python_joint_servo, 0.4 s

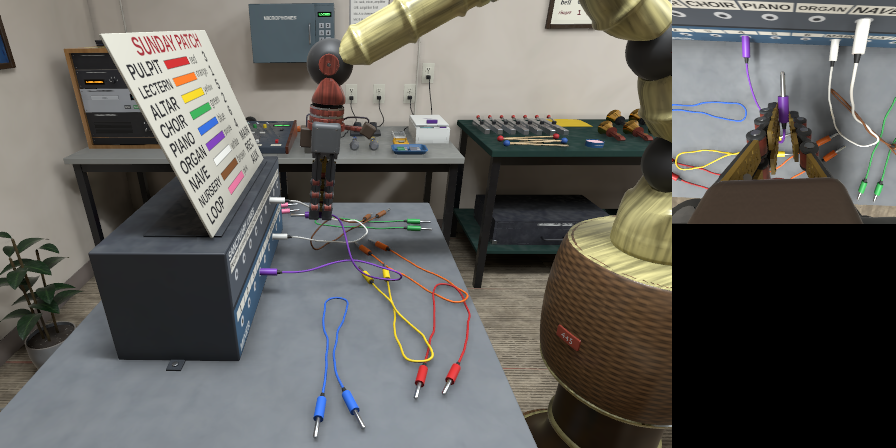R joints 19 24 20 73 1 58 -5, 686 -223 156, 9 -1 -100, -25 -97 -1, 12. Torso joints 182. Base. Camera 894 552 494, -27 -87 -42, -95 30 -1
arm.servo_j([0.335, 0.424, 0.347, 1.276, 0.020, 1.005, -0.092])
arm.gripper.move(0.012)
torso.move(0.182)
base.move(0.000, 0.000, 0.000)

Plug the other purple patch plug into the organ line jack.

arm.servo_j([0.378, 0.552, 0.295, 1.133, 0.013, 1.075, -0.067])
arm.gripper.move(0.000)
